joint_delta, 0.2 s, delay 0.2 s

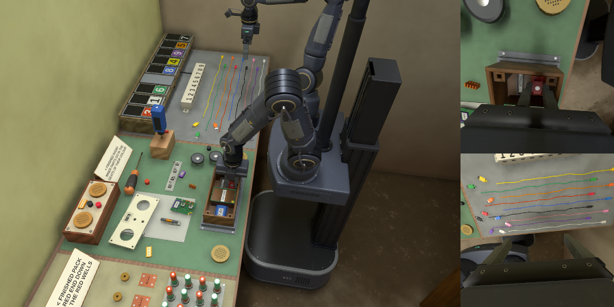R joints 21 -8 17 106 -18 81 -1, 323 -307 1092, 0 0 -100, 0 -100 0, 110. L joints 4 17 -3 137 -41 30 -59, 295 243 853, 0 0 -100, -100 -2 0, 22. Torso joints 495. Base. Camera 177 1069 1890, 10 -68 -72, -99 -17 2

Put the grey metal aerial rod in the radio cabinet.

L499397546474601624421500 B500500500
